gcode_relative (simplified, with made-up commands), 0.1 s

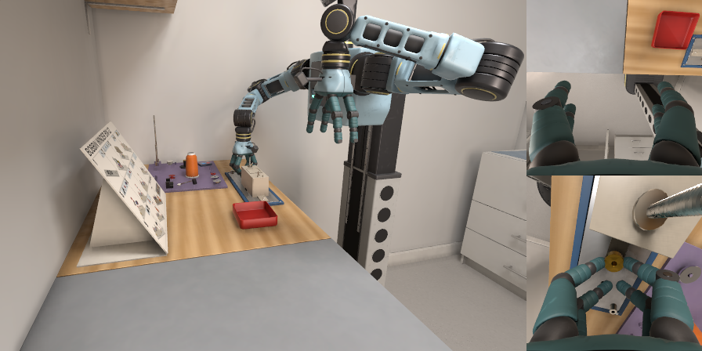R 332 -219 34, 0 0 -100, 95 32 0, 20, tips 18 -18 130, 19 18 130, -19 10 128, -19 -10 128. L 286 360 292, 0 0 -100, 0 -100 0, 112, tips 19 66 131, 19 -66 131, -19 -66 131, -19 66 131. Base. Camera 658 1001 406, -30 -91 -29, -95 31 2

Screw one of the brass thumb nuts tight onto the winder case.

T1 G91 G1 X-4.0 Y1.0 Z0.8 A-0.1 B0.1 C-12.6 S4.2
T1 M100 (thumb) -0.1 8.1 -3.0
T1 M100 (index) 0.0 -12.4 -4.9
T1 M100 (middle) 0.0 -11.7 -4.9
T1 M100 (ring) 0.0 11.7 -4.9
